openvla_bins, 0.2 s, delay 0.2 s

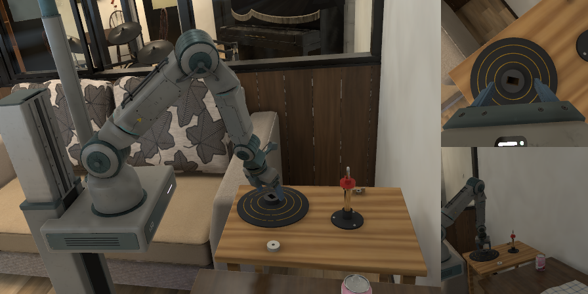R 169 153 1318, 39 69 60, 68 22 -70, 84. Base. Camera 1519, -12 -90 -42

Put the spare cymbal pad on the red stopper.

129 132 132 128 128 128 196 128 128 128
